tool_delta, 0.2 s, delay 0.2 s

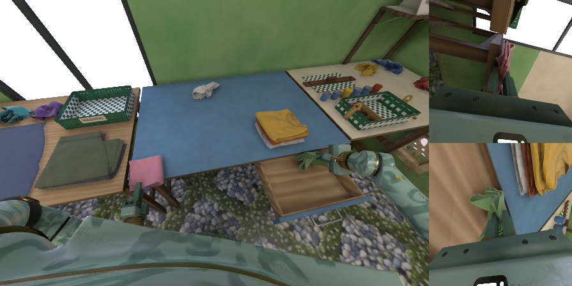R 473 557 328, -5 79 61, -5 -61 79, 9. L -308 583 198, -15 3 99, 0 -100 3, 10. Base. Head 9 54. Camera 1370, 0 81 58, 100 0 0

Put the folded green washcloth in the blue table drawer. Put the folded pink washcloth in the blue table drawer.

R498463508506500500496 L500500500500500500495 B500500500
